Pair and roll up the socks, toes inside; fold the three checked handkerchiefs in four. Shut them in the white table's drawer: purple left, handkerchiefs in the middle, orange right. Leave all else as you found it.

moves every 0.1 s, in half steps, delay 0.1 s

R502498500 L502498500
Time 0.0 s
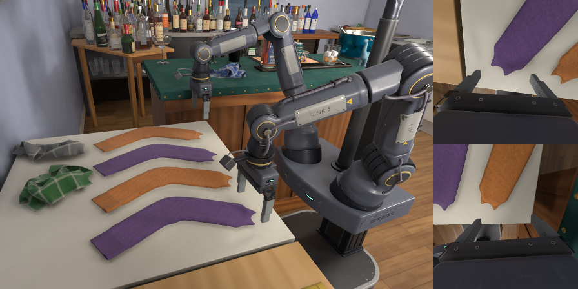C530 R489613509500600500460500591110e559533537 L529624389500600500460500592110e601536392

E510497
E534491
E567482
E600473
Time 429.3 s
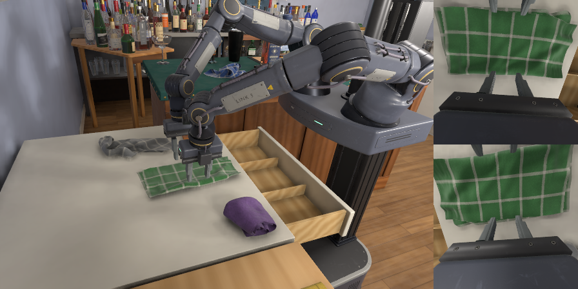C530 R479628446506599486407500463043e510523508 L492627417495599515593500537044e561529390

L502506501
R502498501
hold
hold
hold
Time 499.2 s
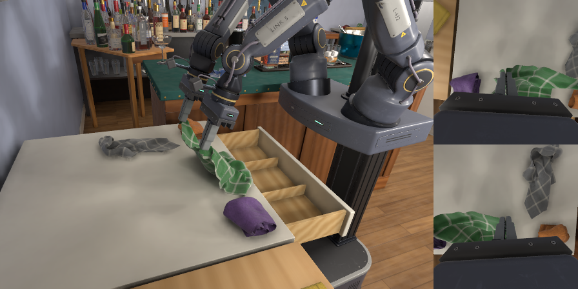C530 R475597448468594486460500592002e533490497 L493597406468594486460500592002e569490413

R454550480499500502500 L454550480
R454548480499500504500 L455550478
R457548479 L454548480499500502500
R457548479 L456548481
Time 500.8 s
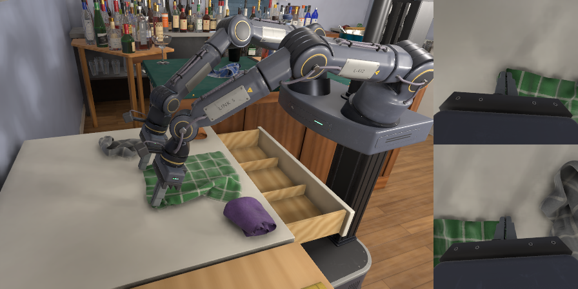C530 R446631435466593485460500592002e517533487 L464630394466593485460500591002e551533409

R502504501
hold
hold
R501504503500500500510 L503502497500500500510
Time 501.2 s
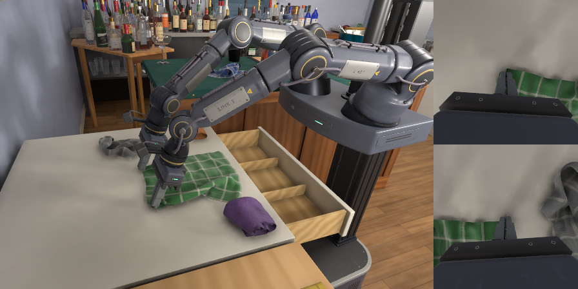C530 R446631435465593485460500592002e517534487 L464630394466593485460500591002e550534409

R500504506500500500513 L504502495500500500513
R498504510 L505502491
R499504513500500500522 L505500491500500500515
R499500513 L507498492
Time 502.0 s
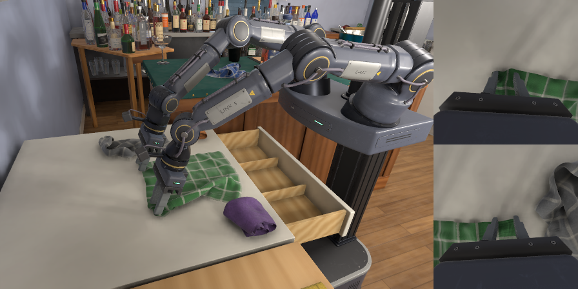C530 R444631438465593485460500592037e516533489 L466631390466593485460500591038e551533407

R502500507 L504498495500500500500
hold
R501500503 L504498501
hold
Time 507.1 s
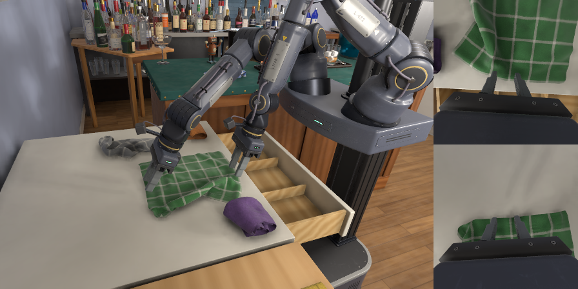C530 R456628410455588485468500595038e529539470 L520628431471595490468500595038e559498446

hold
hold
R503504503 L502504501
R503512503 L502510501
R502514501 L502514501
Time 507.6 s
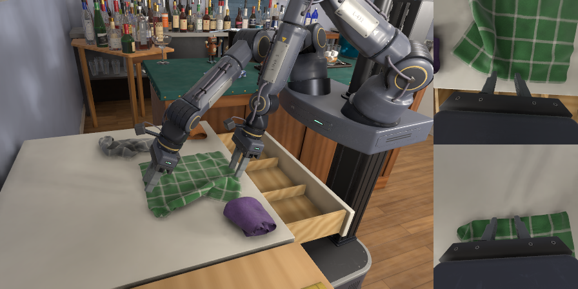C530 R456629410455588485468500595038e529540470 L520629431471595490468500595038e558499447

R500512500 L502514501
R502506501
hold
hold
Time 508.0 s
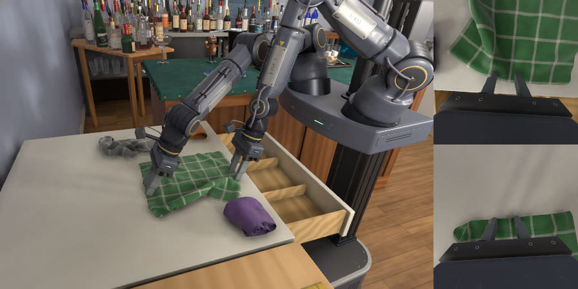C530 R456631410455588485468500595038e529542470 L520631431471595490468500595038e557500448

hold
R503502503500500500491 L502502501500502500490
L502502501500502500490
L502502501500500500490
hold
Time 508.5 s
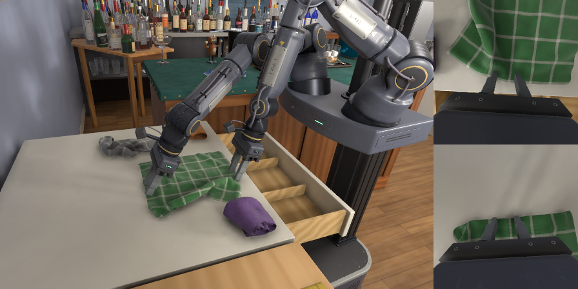C530 R456631410455588485468500595038e529542470 L520631431470595490468500595038e557500448

L502502501500500500503
R504502501501500498503
R504502501501500498496 L502502501500500500496
hold
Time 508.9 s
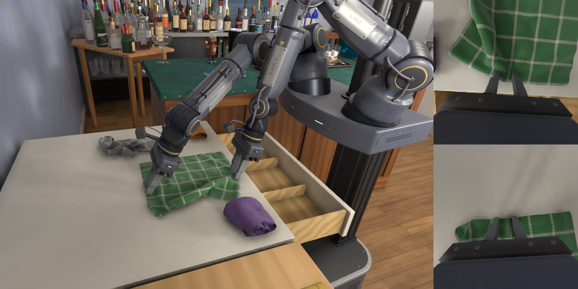C530 R456631410455588485468500595029e529542470 L520631431470595490468500595028e557500448

hold
hold
R501502503500500500493
hold
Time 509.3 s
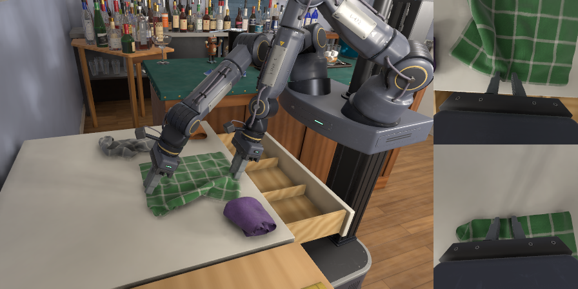C530 R456631410456588485468500595024e529543470 L520631431470595490468500595024e557500448

R503502503500500500493 L502502501500500500493
hold
hold
hold
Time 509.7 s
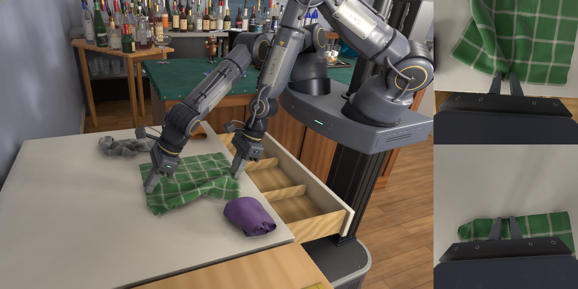C530 R456631410455588485468500595017e529542470 L520631431470595490468500595017e557500448

R504502501500500500494 L504502501500500500493
hold
hold
L502502501
R504502501501500498496 L502502501500500500497
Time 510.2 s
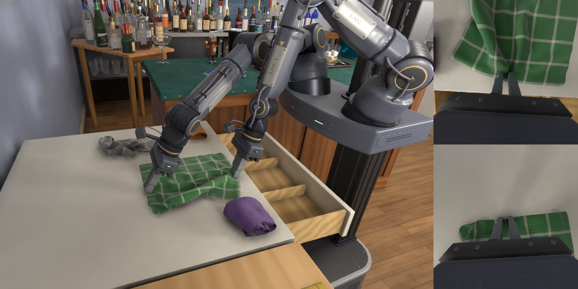C530 R456631410455588485468500595011e529542470 L520631431470595490468500595011e557500448

L502502501500500500504
R501502503500500500503
hold
R503502503500500500495 L504502501501500498490
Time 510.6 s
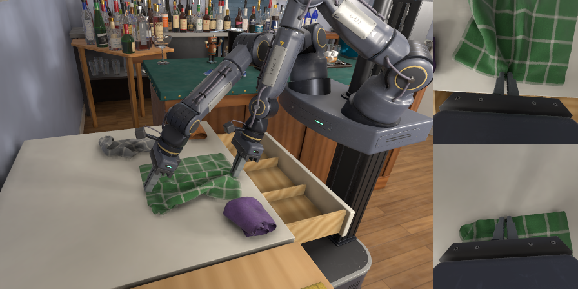C530 R456631410455588485467500595005e529542470 L520631431470595490468500595005e557500448

hold
hold
hold
hold
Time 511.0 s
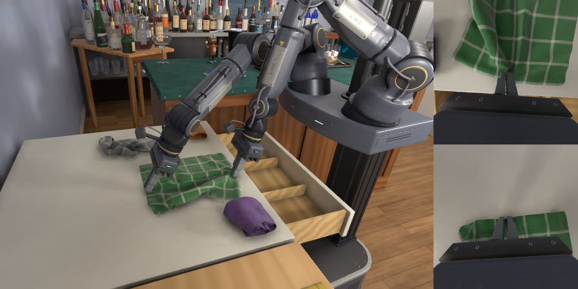C530 R456631410455588484467500595002e529542470 L520631431471595490468500595002e557500447

hold
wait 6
R504494501 L504492501
R504484501 L504484501
R504472501500502500500 L504472501499502502500
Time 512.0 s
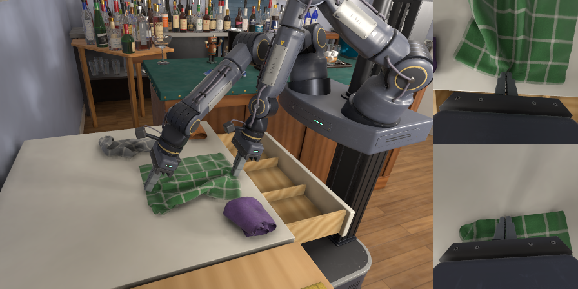C530 R456630410456588485467500595002e529542470 L520630431471595490468500595002e558500447

R504462500 L504464501
R505452498500498500500 L504454501500500500500
R507446494 L505448498501496498500
R509444493500498500500 L506444496
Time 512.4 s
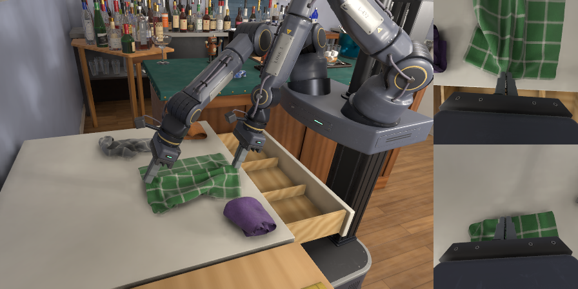C530 R457620409456588484467500594002e530533470 L521620431471595490467500595002e564490443

R510444491500498500500 L508444497498498499500
R511442487500496500500 L508444497498498499500e537460469
R511444487 L508444497500496500500e539462466
R511446487500496500500 L509446493e539464466
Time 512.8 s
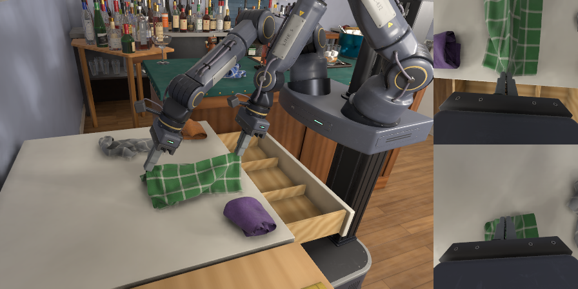C530 R459609406456588484465500594002e531525471 L522608430471595489466500594002e572481437

R513446488499496502500 L511448494500496500500e539468470
R514446486 L511450494
R514448486499498502500 L512450492500496500500
R516450485499496504500 L512450490500496500500
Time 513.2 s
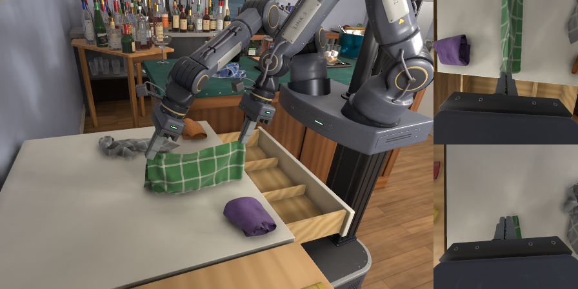C530 R461598403455588482463500593002e534518471 L524597428471595489463500593002e581474431

R517454483 L512452490
R513462488499498502500 L512464492500498500500
R510472491499498502500 L508476495
R505488498 L504488500
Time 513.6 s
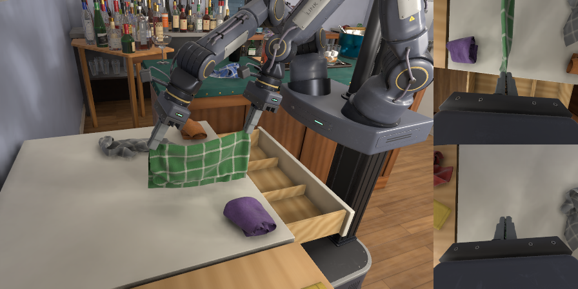C530 R464590400454587481461500592002e536514471 L526590426471595489462500592002e589470427

hold
hold
hold
hold
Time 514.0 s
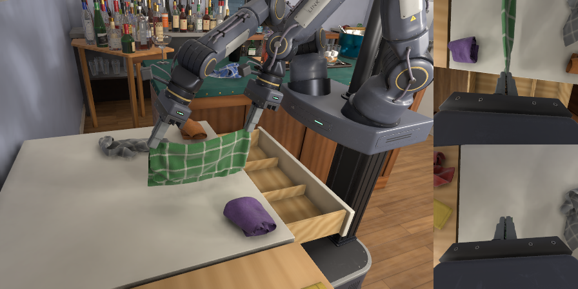C530 R464589400454587481461500592002e537514471 L526589426471595489462500592002e589470427

hold
hold
hold
hold
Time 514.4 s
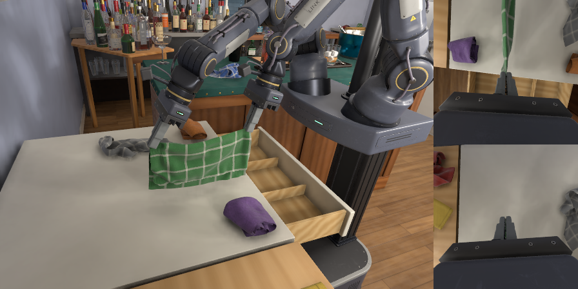C530 R464589400454587481461500592002e537514471 L526589426471595489462500592002e589470427

hold
hold
hold
hold
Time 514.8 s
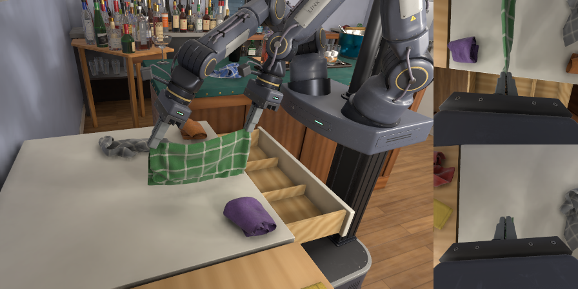C530 R464589400454587481461500592002e537514471 L526589426471595489462500592002e589470427

hold
hold
hold
hold
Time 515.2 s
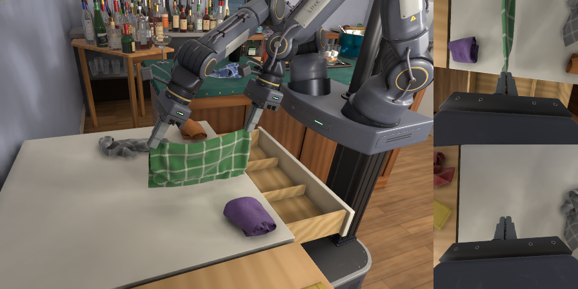C530 R464589400454587481461500592002e537514471 L526589426471595489462500592002e589470427

hold
hold
hold
hold
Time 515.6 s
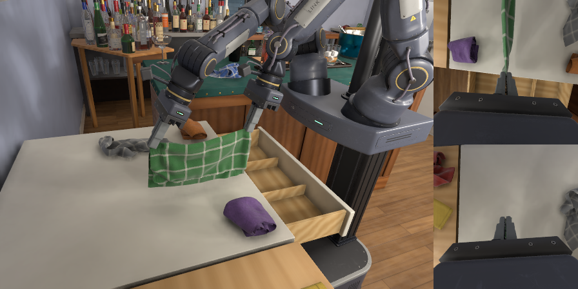C530 R464589400454587481461500592002e537514471 L526589426471595489462500592002e589470427

hold
hold
hold
hold
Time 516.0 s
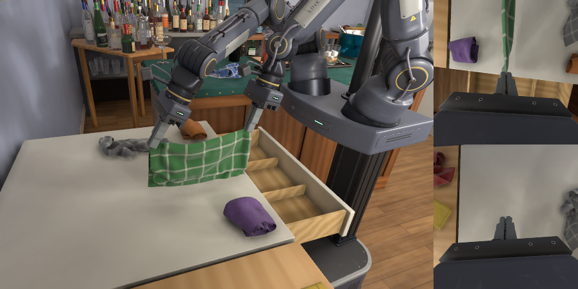C530 R464589400454587481461500592002e537514471 L526589426471595489462500592002e589470427

hold
hold
hold
hold
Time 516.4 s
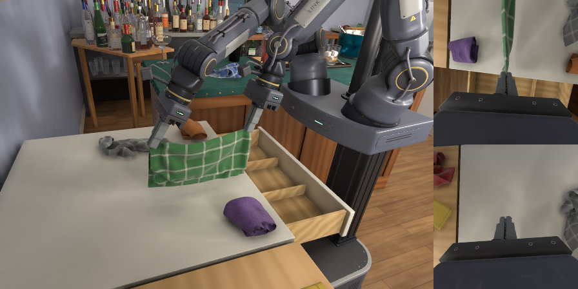C530 R464589400454587481461500592002e537514471 L526589426471595489462500592002e589470427

R499506502498498499500 L499508502498498499500
R496516505 L494518504496498499500
R490528509497498497500 L491528507495498496500
R489534511493496495500 L489534511493498495500
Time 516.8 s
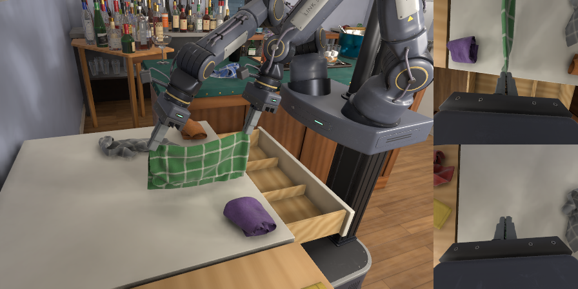C530 R463592400455587480460501592002e536515471 L525592426472595487461502592002e587471429

R490536515493496495500 L490536515493496495500
R491534522494496493500 L491534522491496495500
R492534527492494493500 L492534527492498493500
R488530532493494495500 L489530530493498495500
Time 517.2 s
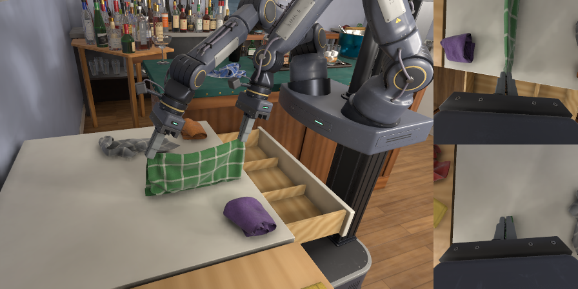C530 R460601404460588473457508590002e530517476 L522601431478596480459509591002e576478439

R488528532493496495500 L488528532493498495500
R490526532493496495500 L490528532493498495500
R490528532494496493500 L487528534493498495500
R488528532494496493500 L488528532493498495500
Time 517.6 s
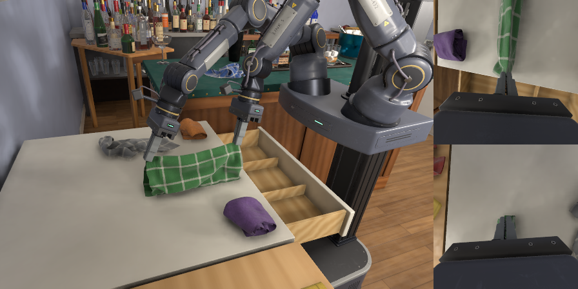C530 R458607410464588468455513588002e525518481 L520607437481595476458515590002e572482446

R489530530493496495500 L489530530493496495500
R489528530491496495500 L489530530491496495500
R489528530491496495500 L489528530491498495500
R488530532494494493500 L488530532491498495500
